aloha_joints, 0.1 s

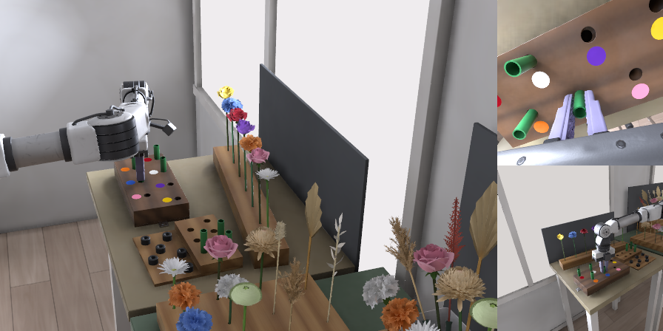R joints 1 96 -98 92 95 -82 89, 636 382 67, 1 0 -100, 2 -100 0, 15. Torso joints 665. Camera 679 -1294 927, 13 88 -45, 99 -14 1
[0.025, 1.676, -1.711, 1.607, 1.667, -1.428, 1.553, 0.14, 0.665]

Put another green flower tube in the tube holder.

[0.019, 1.671, -1.716, 1.597, 1.669, -1.431, 1.548, 0.29, 0.664]
